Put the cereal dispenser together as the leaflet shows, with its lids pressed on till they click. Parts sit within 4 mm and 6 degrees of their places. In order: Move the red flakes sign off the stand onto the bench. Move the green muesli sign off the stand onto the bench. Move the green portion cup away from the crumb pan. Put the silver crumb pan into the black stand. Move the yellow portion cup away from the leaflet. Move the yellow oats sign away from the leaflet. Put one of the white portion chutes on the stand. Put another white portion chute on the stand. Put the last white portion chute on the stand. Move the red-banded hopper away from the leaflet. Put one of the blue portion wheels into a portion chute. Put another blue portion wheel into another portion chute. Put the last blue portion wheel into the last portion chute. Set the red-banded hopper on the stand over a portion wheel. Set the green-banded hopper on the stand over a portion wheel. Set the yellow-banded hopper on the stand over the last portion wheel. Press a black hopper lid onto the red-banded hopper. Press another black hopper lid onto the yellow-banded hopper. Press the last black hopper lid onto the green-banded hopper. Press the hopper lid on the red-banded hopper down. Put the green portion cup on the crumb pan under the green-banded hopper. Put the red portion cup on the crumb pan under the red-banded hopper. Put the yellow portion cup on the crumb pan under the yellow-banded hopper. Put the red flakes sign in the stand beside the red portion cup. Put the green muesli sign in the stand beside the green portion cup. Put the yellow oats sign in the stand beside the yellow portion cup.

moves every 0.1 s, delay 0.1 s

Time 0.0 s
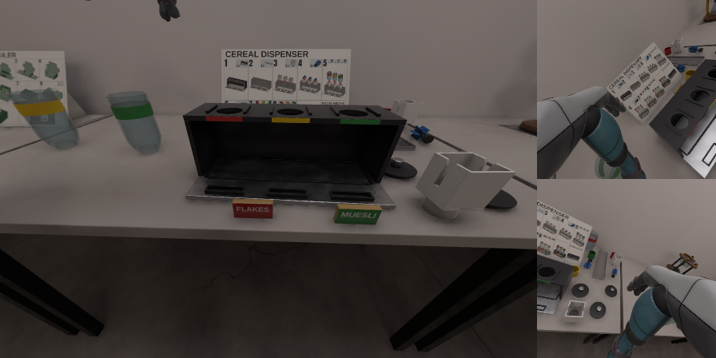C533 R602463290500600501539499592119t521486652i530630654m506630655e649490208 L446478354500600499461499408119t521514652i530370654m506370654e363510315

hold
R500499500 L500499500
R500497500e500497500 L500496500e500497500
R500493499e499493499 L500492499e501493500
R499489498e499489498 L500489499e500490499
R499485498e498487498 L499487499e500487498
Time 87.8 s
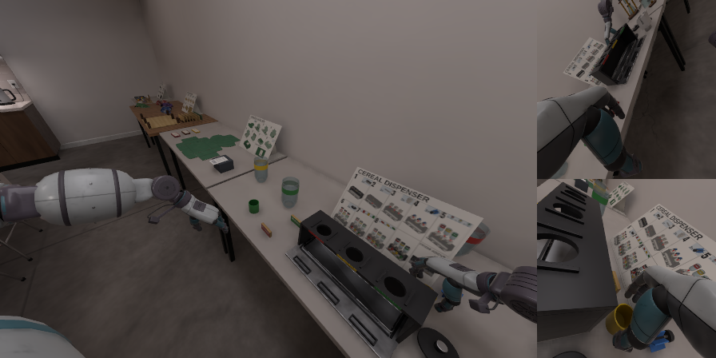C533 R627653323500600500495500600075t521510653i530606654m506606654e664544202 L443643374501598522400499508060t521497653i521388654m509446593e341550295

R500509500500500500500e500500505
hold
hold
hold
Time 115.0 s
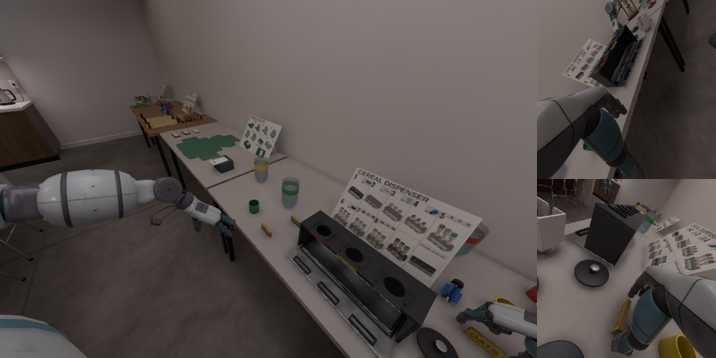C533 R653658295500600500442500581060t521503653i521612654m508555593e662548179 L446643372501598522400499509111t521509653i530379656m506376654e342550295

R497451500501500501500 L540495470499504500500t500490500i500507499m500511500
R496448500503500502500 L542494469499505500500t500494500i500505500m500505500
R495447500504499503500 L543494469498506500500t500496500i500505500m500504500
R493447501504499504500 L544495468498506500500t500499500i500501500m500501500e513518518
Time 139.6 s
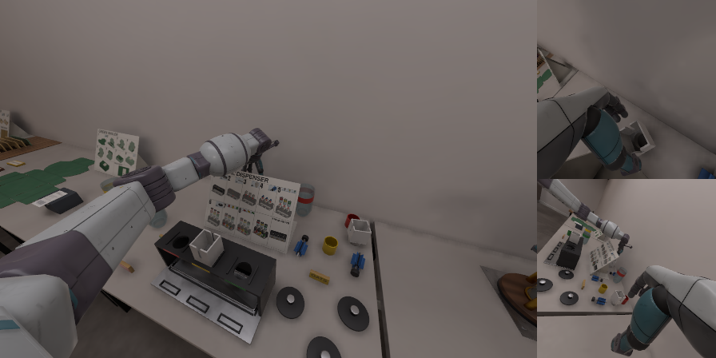C533 R642577295485597521442474577059t521503653i521612654m508555593e657542155 L483632448514598484566479428085t522495653i530389655m506389655e417573350

hold
L501509499500499500500e500501499
L502519499e502505499
L502528499e503510498
L501529500e504512497
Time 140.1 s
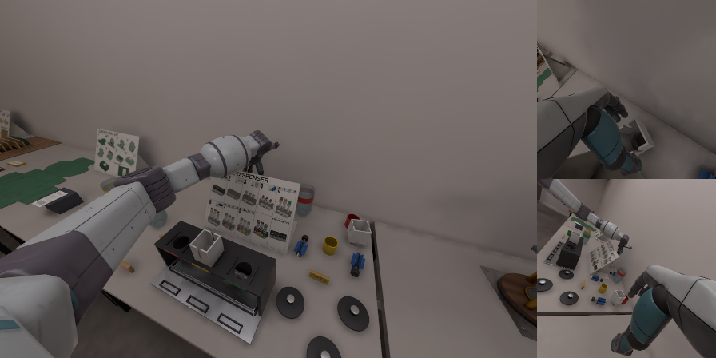C533 R642577295485597521442474577059t521503653i521612654m508555593e657542156 L483638448514598484566479428085t522495653i530389655m506389655e418575350

L500524501501500500500e503509497
L500517500e502506499
L500510499
L500503500
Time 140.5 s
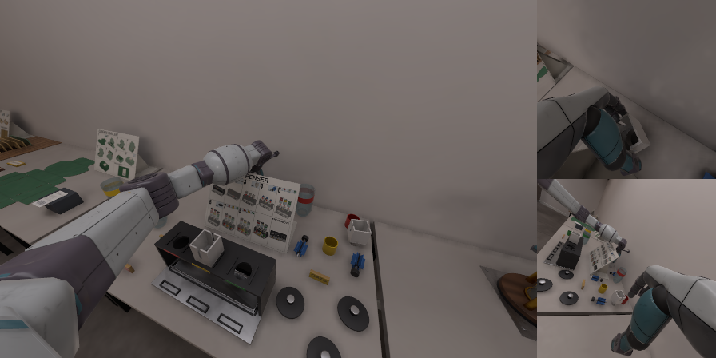C533 R642577295485597521442474577059t521503653i521612654m508555593e657542155 L483647448514598485566479428085t522495653i530389655m506389655e419578349

hold
hold
Li500501500m500502500
Lt500496500i500505500m500505500
hold
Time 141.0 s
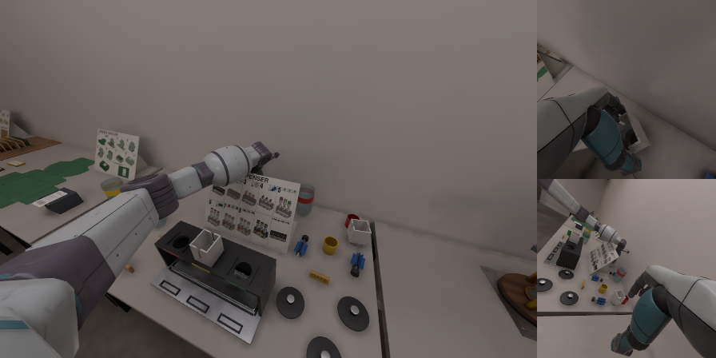C533 R642577295485597521442474577059t521503653i521612654m508555593e657542155 L483647448514598485566479428085t522495653i530390655m506390655e419578349

Lt500496500i500505500m500505500
Lt500496500i500505500m500505500
Li500505500m500505500
Lt500496500i500505500m500506500
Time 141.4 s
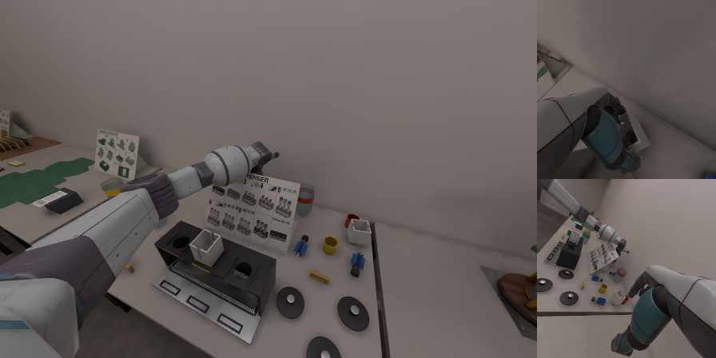C533 R642577295485597521442474577059t521503653i521612654m508555593e657542155 L483647448514598485566479428073t522490653i530397655m506396655e419578349

Lt500496500i500505500m500506500
Lt500496500i500505500m500506500
Lt500501500i500505500m500501500
Lt500496500i500502500m500502499
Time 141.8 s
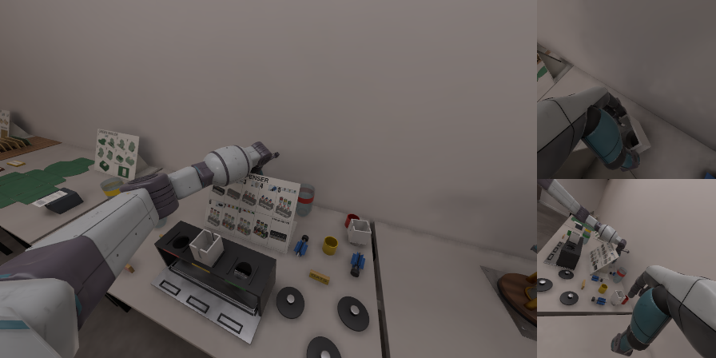C533 R642577295485597521442474577059t521503653i521612654m508555593e657542155 L483647448514598485566479428066t522487654i530402655m506402655e419578349

Lt500488499i500505499m500504498
Lt501480498i500509499m500506498
Lt501480498i500511499
Lt501480498i500513499m500509499
Li500514498
hold
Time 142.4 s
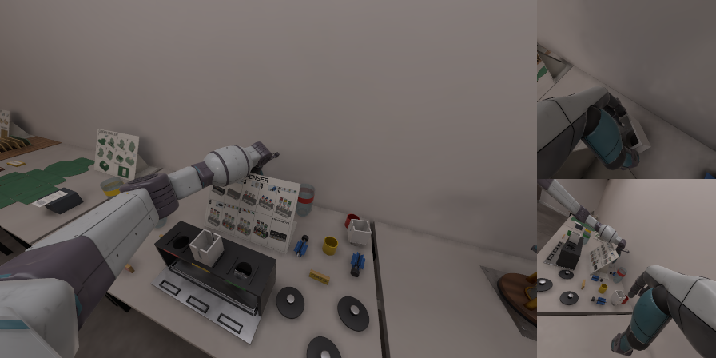C533 R642577295485597521442474577059t521503653i521612654m508555593e657542155 L483647448514598485566479428063t522485653i530402655m506402654e419578349

hold
L500488500
L500475500
L500460500500501500500
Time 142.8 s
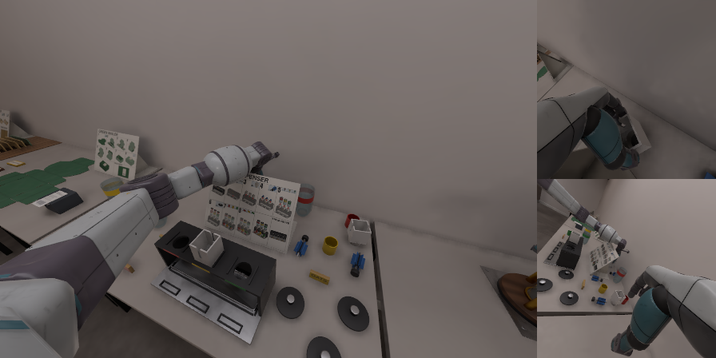C533 R642577295485597521442474577059t521503653i521612654m508555593e657542155 L483646448514598485566479428063t522485653i530403655m505403655e418578349

L500452499500503501500
L500445500500505501500e492476504
L501444500500507501500e492474504
L500444500500508500500e493475503
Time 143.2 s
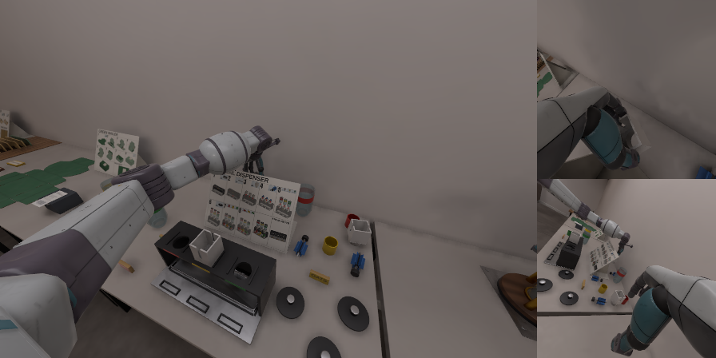C533 R642577295485597521442474577059t521503653i521612654m508555593e656542155 L483623448512598485563481425063t522485653i530403655m505403655e415567351

L501443500501509500500e494476503
L500443499501510501500e494476502
L499446496500510501500e494477502
L496444493501511501500e489477500
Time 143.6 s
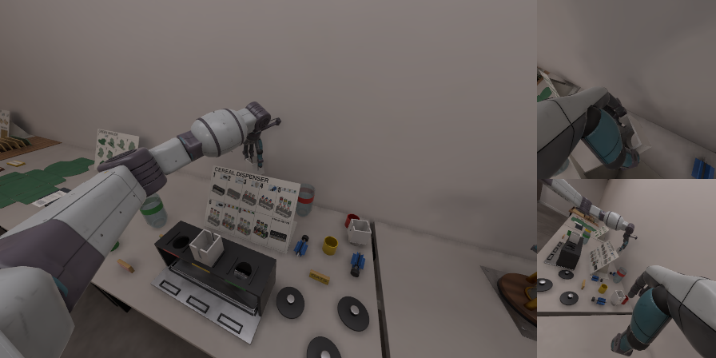C533 R642577295485597521442474577059t521503653i521612654m508555593e657542155 L483600448509598485552482416063t522485653i530403655m505403655e412557352

L493447487501512501500e483479497
L487451479501512500500
L482456471501512500500
L477467463500512500500
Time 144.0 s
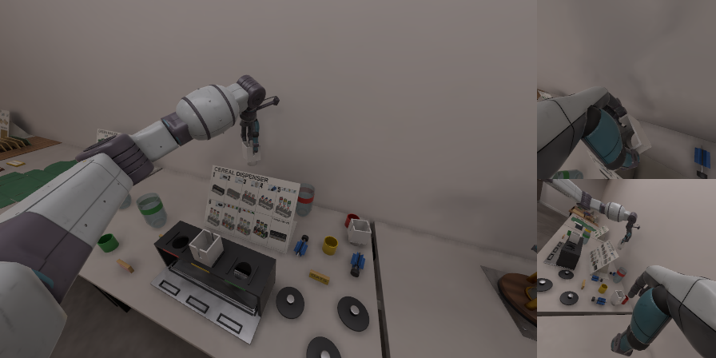C533 R642577295484597521442474577059t521503653i521612654m508555593e656542155 L479578441506599486537485408063t522485653i530403655m505403655e401550349

L475476458500513500500
L473485455501513501500e452496475
L471491453501513500500e450496471
L471497452500513500500e451497468
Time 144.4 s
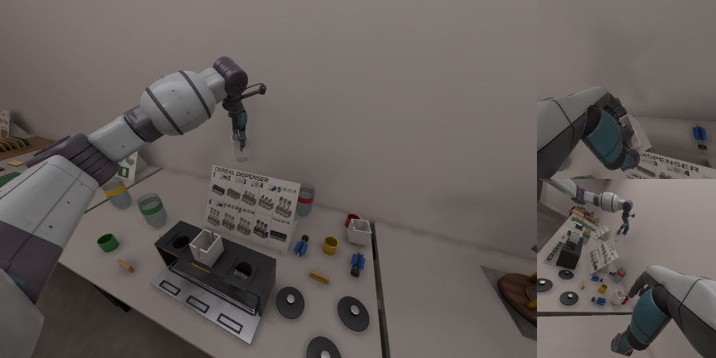C533 R642577295484597521442474577059t521503653i521612654m508555593e656542155 L470569426503599488522487403063t522486653i530403655m505403655e387549342

L471501451499513500500e452498465
L471502451500513500500e452497461
L471504452500513500500e454495458
L471507452500513499500
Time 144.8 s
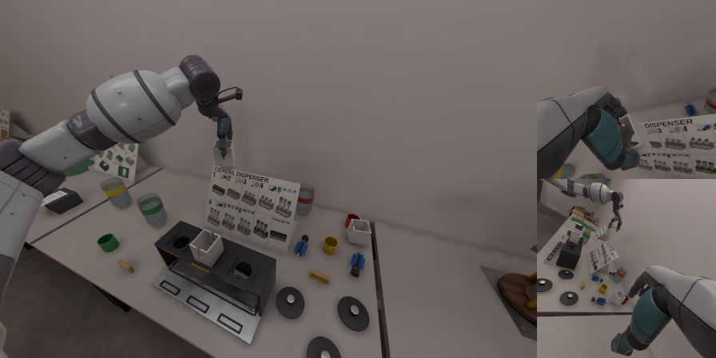C533 R642577295484597521442474577059t521503653i521612654m508555593e656542155 L457568403499600490500490400063t522486653i530403655m505403655e361547322

L471509452500512499500
L471514452500512500500
L472516453500511499500
L473520455500511499500
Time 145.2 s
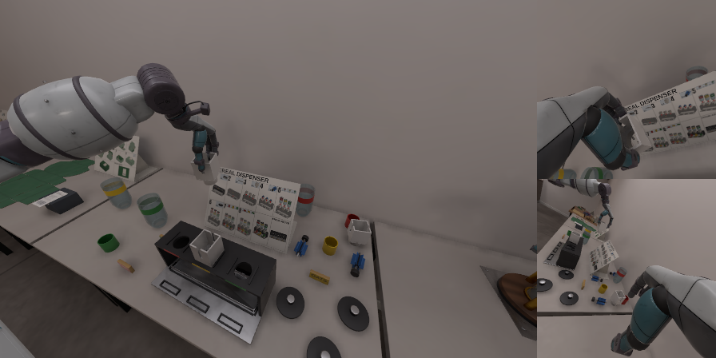C533 R642577295484597521442474577059t521503653i521612654m508555593e657542155 L445573383497600492482492402063t522486653i530403655m505403655e344542299

L474524456500510499500
L475529458500509499500e474481438
L476532460500509499500e479481439
L477535462500508499500
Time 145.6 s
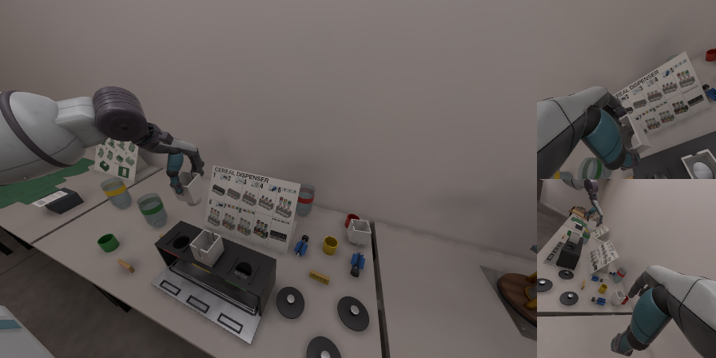C533 R642577295484597521442474577059t521503653i521612654m508555593e657542155 L434583365497600494468493405063t522486653i530403655m505403655e332534274

L478536464499507499500
L482534470499505499500
L486531478
L492527486500501499500
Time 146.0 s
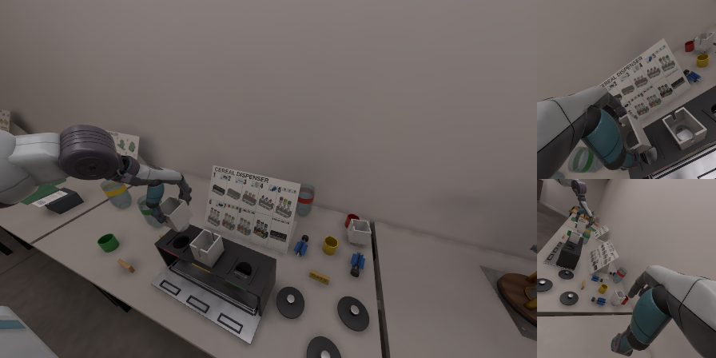C533 R642577295485597521442474577059t521503653i521612654m508555593e657542156 L426596352497600494460494409063t522486653i530403655m505403655e329528258

L496521493e499499492
L498512497
hold
hold
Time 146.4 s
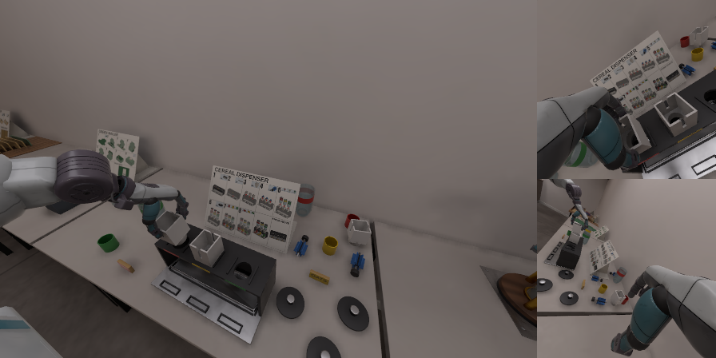C533 R642577295485597521442474577059t521503653i521612654m508555593e657542155 L424605348498600495459494409063t522486653i530403655m505403655e329526253

hold
hold
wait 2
L501505501
L502509503
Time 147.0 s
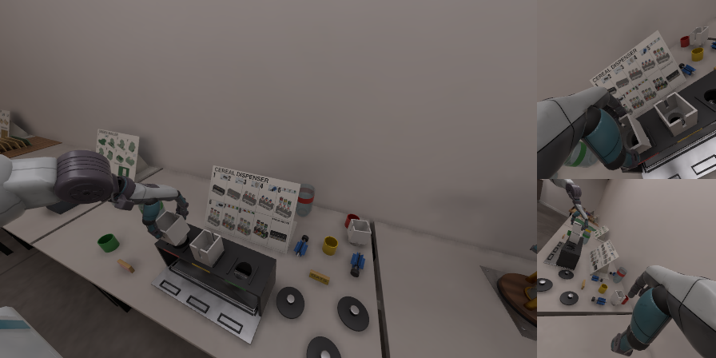C533 R642577296485597521442474577059t521503653i521612654m508555593e657542155 L424605348498600494459494409063t522486653i530403655m505403655e329526253

L501508503
L500504501
L500503500
L500504499t500480498m501508498
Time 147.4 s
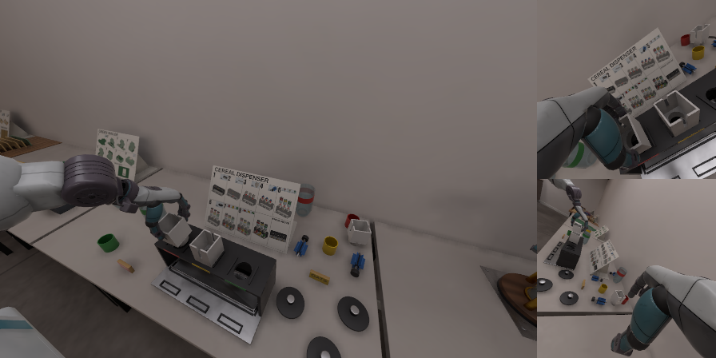C533 R642577295485597521442474577059t521503653i521612654m508555593e657542155 L424608349498600494459494409063t522486653i530403655m505403655e329527255

L500503498501501501500
L499502498
L499501497500500500500
L499501497
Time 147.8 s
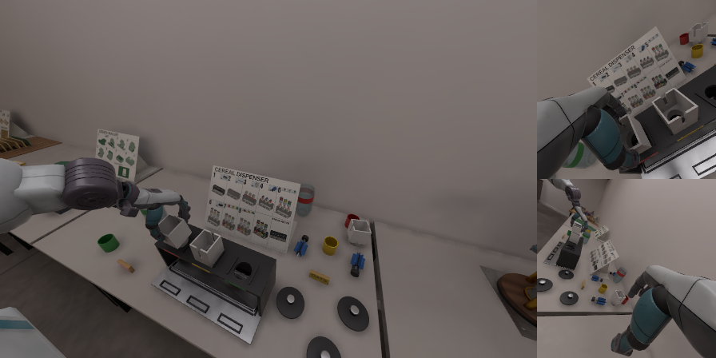C533 R642577296485597521442474577059t521503653i521612654m508555593e657542155 L424609348497600495459494409063t522486653i530403655m506403655e329526255

L499501498
L499502500
L500503502497500501500
L502503505494500502500
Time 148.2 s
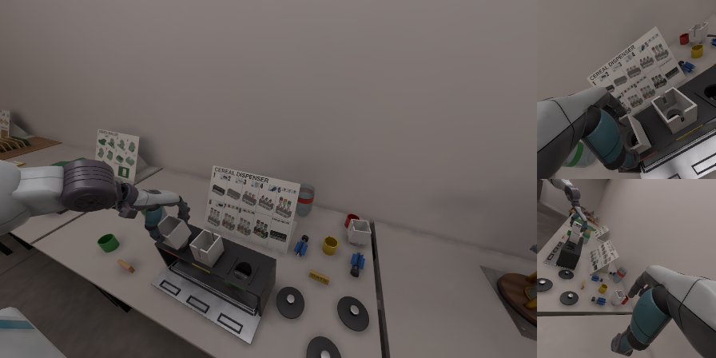C533 R642577296485597521442474577059t521503653i521612654m508555593e657542156 L424610348497600495459494409063t522485653i530403655m506402655e329526255

L504504508492500503500
L504504509492500504500
L503502505495500503500
hold
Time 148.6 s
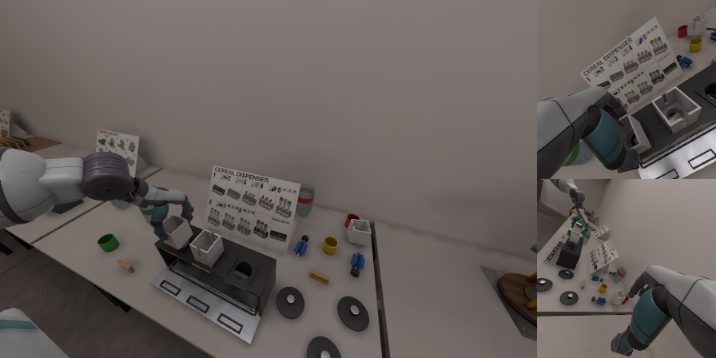C533 R642577295485597521442474577059t521503653i521612654m508555593e657542155 L425611350493599485459483410063t521485653i530403655m506402655e330529263

hold
hold
hold
L500500501
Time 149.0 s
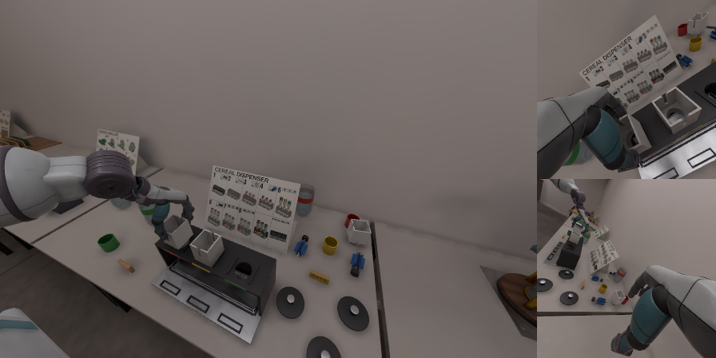C533 R642577296485597521442474577059t521503653i521612654m508555593e657542156 L425611350493598484459483410063t521485653i530403655m506402655e330529265

hold
L500500501
hold
hold
Lt502480498
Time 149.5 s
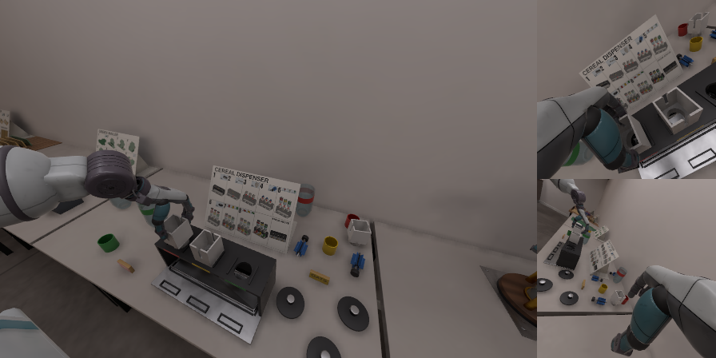C533 R642577296485597521442474577059t521503653i521612654m508555593e657542156 L425611351493598484459483410063t522485653i530403655m506402655e330530265

hold
L501502501499500500500
L501507502498499501500
L501509502
L501508502499499501500
L500505501
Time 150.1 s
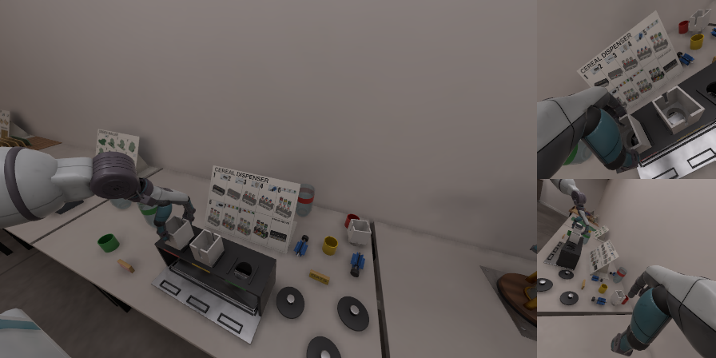C533 R642577296485597521442474577059t521503653i521612654m508555593e657542155 L425614351492598482460481410063t522485653i530403655m506403655e331530267

L500504500
L499504500
L500505500
L500504500
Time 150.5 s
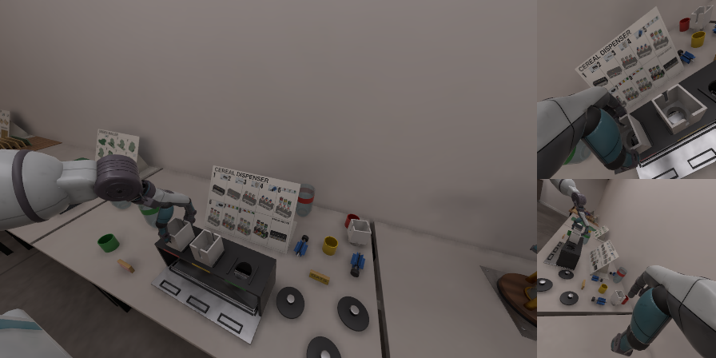C533 R642577296485597521442474577059t521503653i521612654m508555593e657542156 L425616351492598482461480410063t522485653i530403655m506403655e331531269

hold
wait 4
L500500499
hold
hold
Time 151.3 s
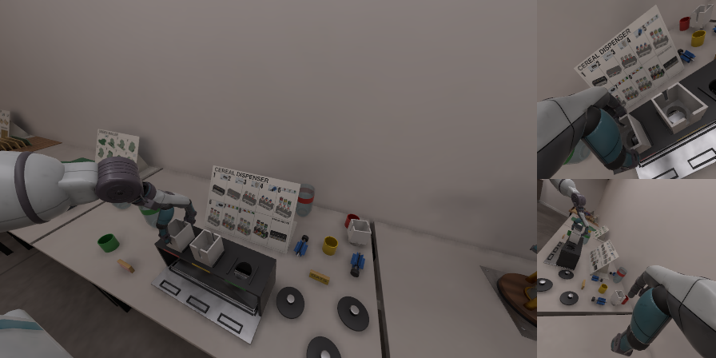C533 R642577296485597521442474577059t521503653i521612654m508555593e657542155 L425617351492598482461480410063t522486653i530403655m506403655e331531269

hold
Lt501490499i499506499m500504499
Lt500501500i500501500m500501500
Li500499500m500499500
hold
Lt500499500i500499500m500498500
Lt500501500i500499500
Lt500504500i500494500m500495500
Lt500508500i500490500m500491500
Lt499508500i500489500m500490500
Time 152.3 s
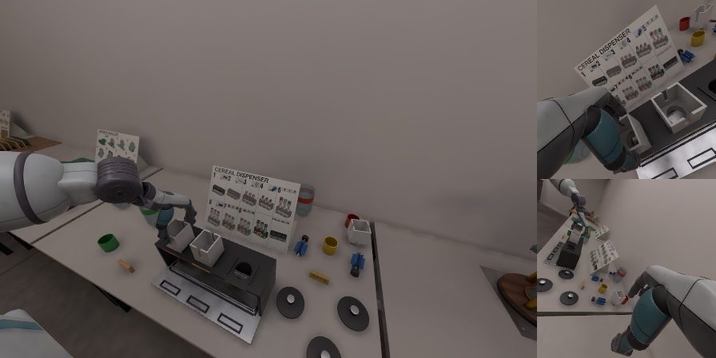C533 R642577296485597521442474577059t521503653i521612654m508555593e657542156 L425617351492598482461480410069t522489653i530400655m506400655e331531269

Lt499504500
Li500498500
Lt500499500
hold
hold
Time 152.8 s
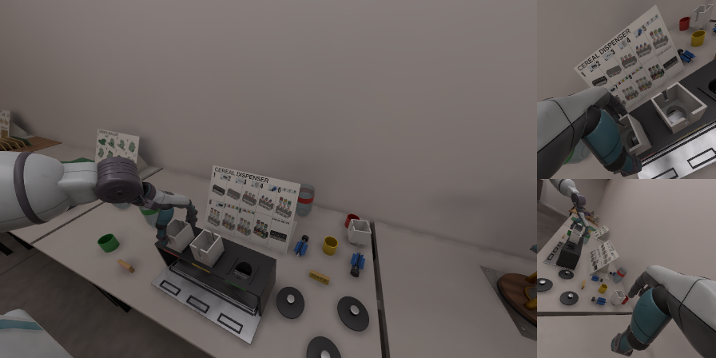C533 R642577296485597521442474577059t521503653i521612654m508555593e657542156 L425617351492598482461480410086t521495653i530390655m506390655e331531269

L500489500
L502477500
L511468501e501506504
L523467503500502501500
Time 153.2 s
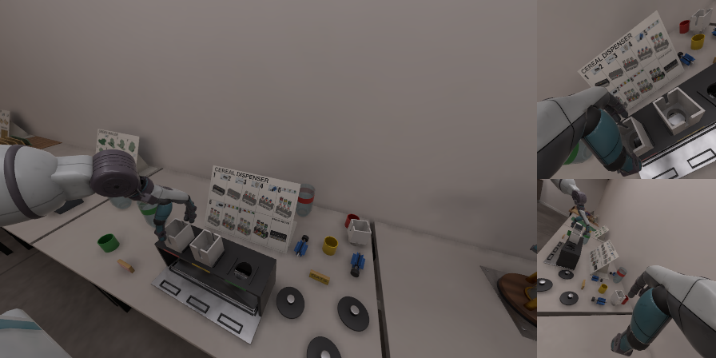C533 R642577296485597521442474577059t521503653i521612654m508555593e657542155 L426611351492598482461480410085t521495653i530390655m506390655e331530268

L538478506501505501500
L550491508501507501500
L555501509502509502500
L556504508502510502500
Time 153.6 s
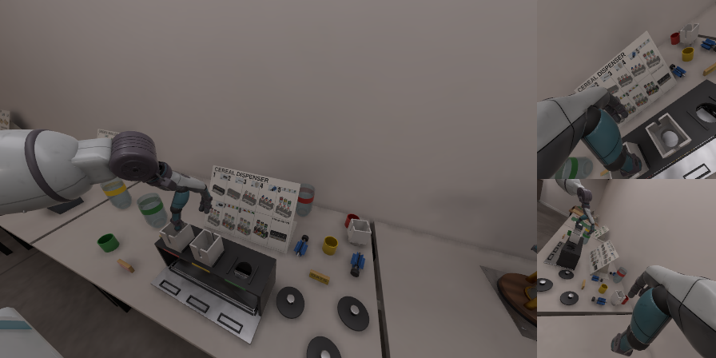C533 R642577295485597521442474577059t521503653i521612654m508555593e657542155 L446603354488598485453481414085t521495653i530390655m506390655e337539287

L555506507503511502500
L555506507503512501500
L555507507504513501500e535523549
L554508507504514501500e538521546
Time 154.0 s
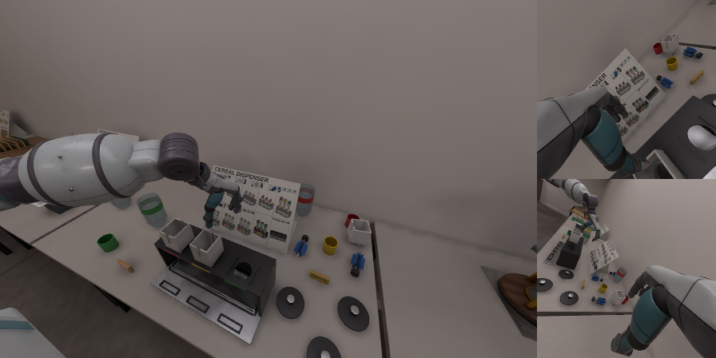C533 R642577295485597521442474577059t521503653i521612654m508555593e657542155 L466605357485598490441483421085t521495653i530390655m506390655e347549304

L554508508504514501500e539520543
L554509507504515501500
L554507507505515501500
L554508506505516501500
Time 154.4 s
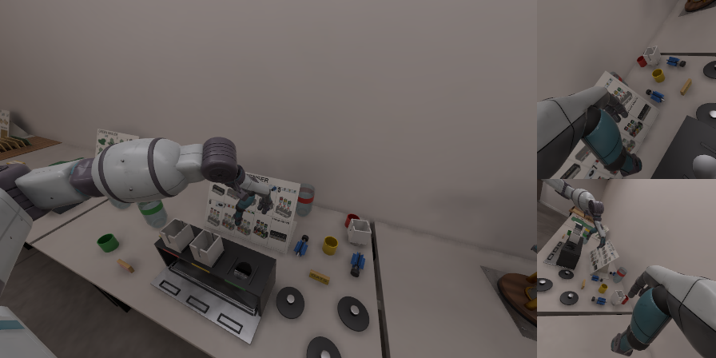C533 R642577295485597521442474577059t521503653i521612654m508555593e657542155 L492609361481598501424486436085t521495653i530390655m506390655e368560327

L554508507505516500500
L553508507505516499500e541512526
L553508507505516499500
L553507506505516499500
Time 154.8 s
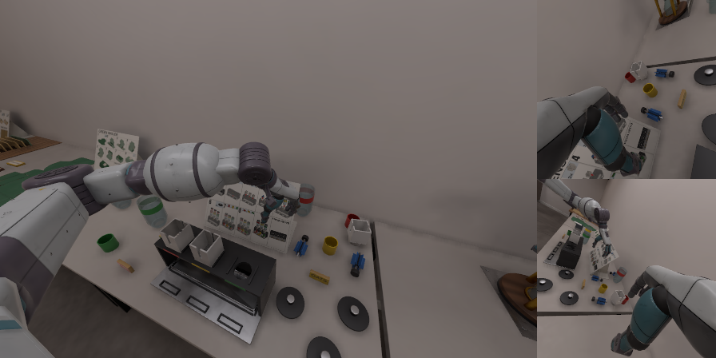C533 R642577295485597521442474577059t521503653i521612654m508555593e656542155 L511612364482598510413489453085t521495653i530390655m506390655e382565337

L553508506505516499500
L553508507505516498500
L552508508505516498500e540507515
L552508508505515498500e540505513
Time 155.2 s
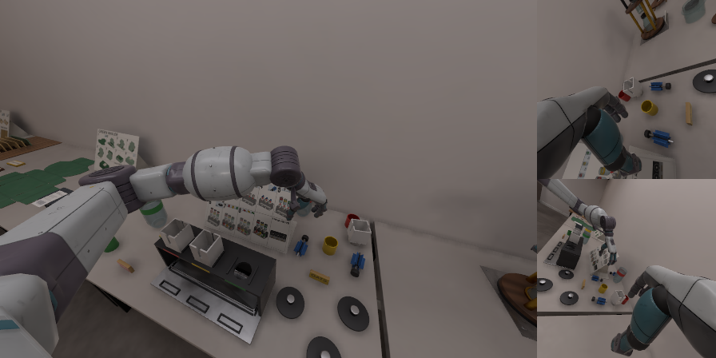C533 R642577295485597521442474577059t521503653i521612654m508555593e656542155 L537616368487597522403492477085t521495653i530390655m506390655e405570347

L552508507504514498500e541506511
L553508507504514497500e541508509
L552508508504514497500e541507508
L552508508504513497500e542506507
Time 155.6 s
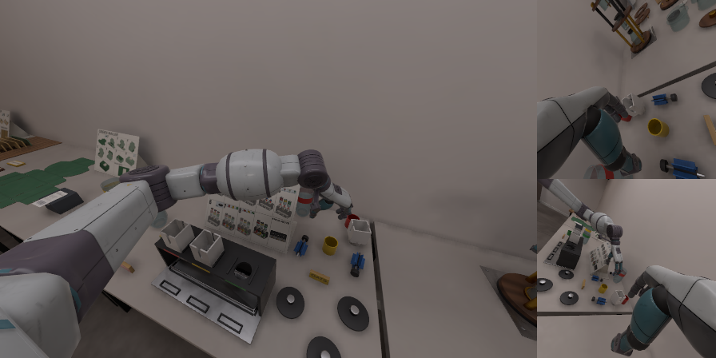C533 R642577295485597521442474577059t521503653i521612654m508555593e657542156 L557619371494596528400495494085t521495653i530390655m506390655e419572351

L552509508503512497500
L552510508503511497500
L551510509503510497500
L549512508502508498500
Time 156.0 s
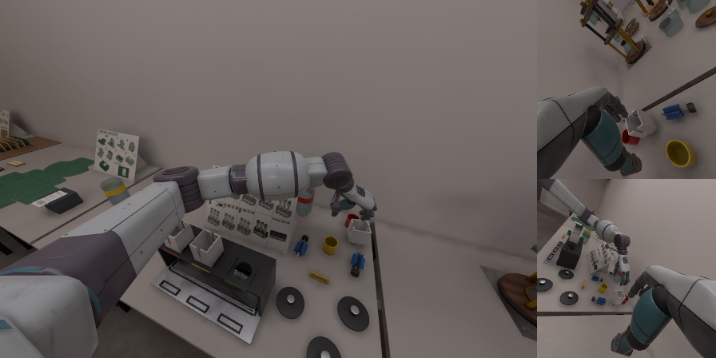C533 R642577295485597521442474577059t521503653i521612654m508555593e657542155 L580623375502594533401498511085t521495653i530390655m506390655e439575353

L541516507501506498500
L531518506501504498500e528506497
L516520504
L504518502
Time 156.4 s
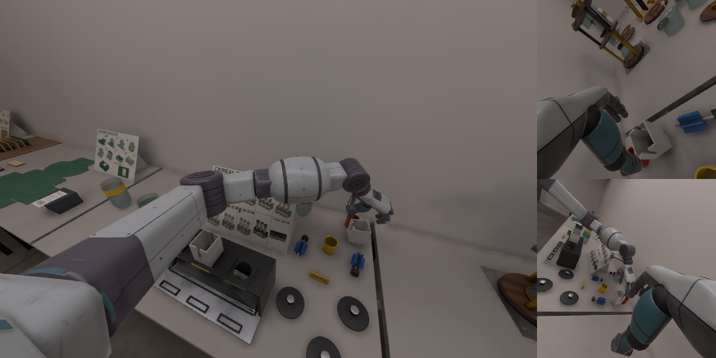C533 R642577295485597521442474577059t521503653i521612654m508555593e656542155 L596630377506594534402499520085t521495653i530390655m506390655e456578352

L498512501
L498504501
hold
hold
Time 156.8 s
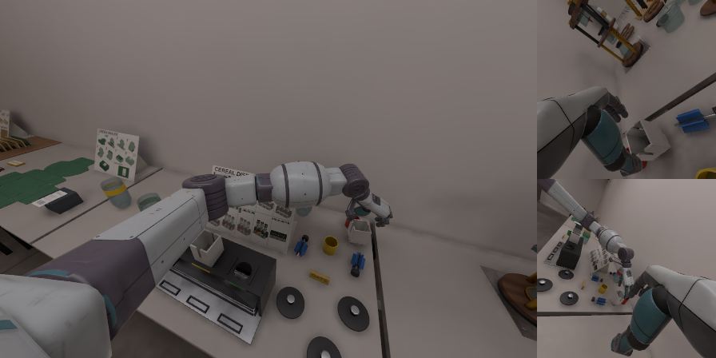C533 R642576295485597521442474577059t521503653i521612654m508555593e657542155 L596633377507594534402500519085t521495653i530390655m506390655e456580351

hold
hold
hold
L499509501
L498519501
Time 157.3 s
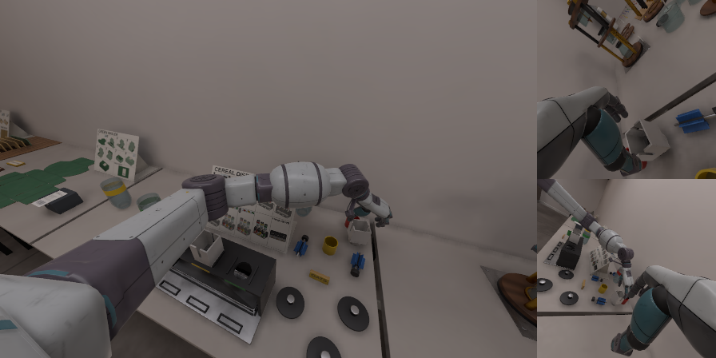C533 R642577295485597521442474577059t521503653i521612654m508555593e657542155 L596633377507594534402500519085t521495653i530390655m506390655e456580351

L498527501
L500528501
L500525500
L500519500
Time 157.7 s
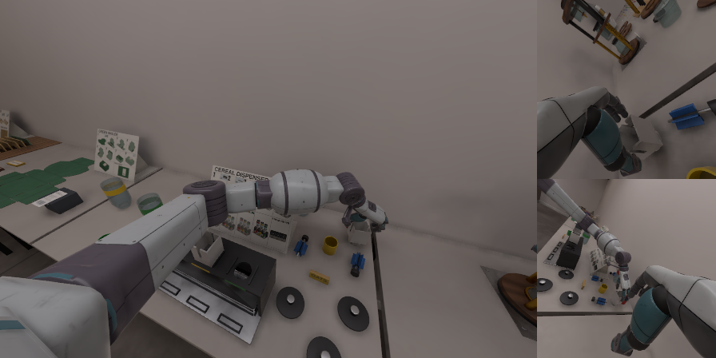C533 R642577295485597521442474577059t521503653i521612654m508555593e657542155 L596644378507594534402500519085t521495653i530390655m506390655e456586349

L500509500500500500500
hold
hold
hold
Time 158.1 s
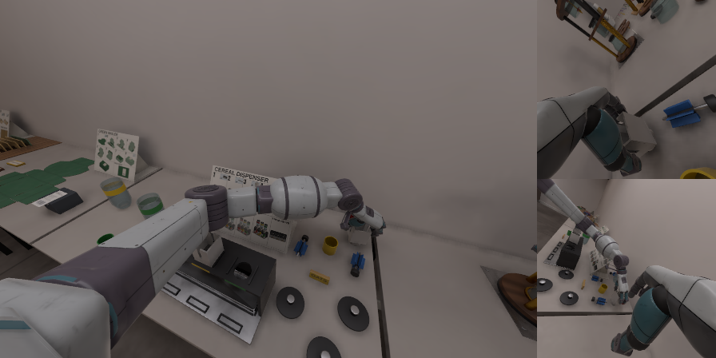C533 R642577295485597521442474577059t521503653i521612654m508555593e657542155 L596648378507594534402500519085t521495653i530390655m506390655e456587348

Lt500498500i500502500m500502500
Lt500495500i500505500m500505500
hold
Lt500495500i500505500m500505500
Lt500496500i500505500m500505500
Lt500496500i500505500m500505500
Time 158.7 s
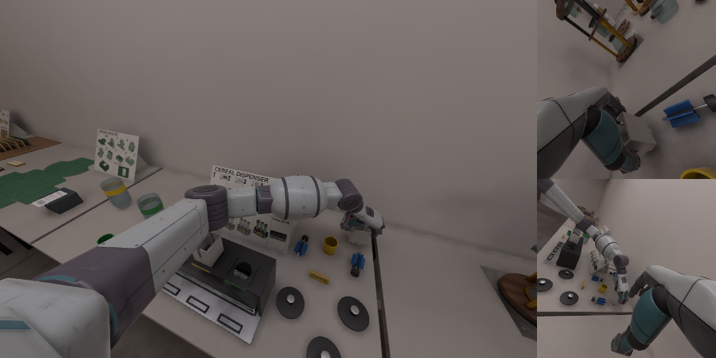C533 R642577295485597521442474577059t521503653i521612654m508555593e657542155 L596648378507594534402500519074t522490653i530396655m506395655e456587348

Lt500496500i500505500m500505500
Lt500496500i500505500m500505500
Lt500496500i500505500m500505500
Lt500501500i500501500m500501500
